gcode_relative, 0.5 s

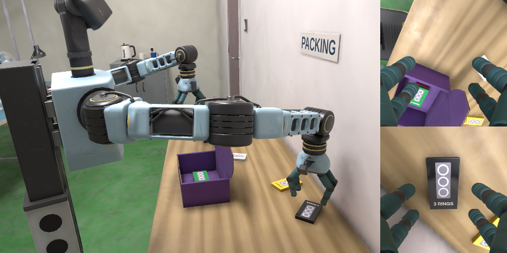R 583 -348 66, 0 1 -100, -48 88 1, 65, tips 19 -41 131, 19 41 131, -19 40 131, -19 -40 131. L 442 163 220, 0 0 -100, 99 13 0, 65, tips 19 41 131, 19 -41 131, -19 -40 131, -19 41 131. Base. Camera 0 -898 548, 36 87 -33, 91 -40 -7

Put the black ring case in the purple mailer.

T1 G91 G1 X-2.1 Y-1.5 Z-50.8 A-0.6 B0.0 C0.0 S65.8
T2 G91 G1 X0.0 Y0.0 Z0.0 A0.0 B0.0 C0.0 S66.3
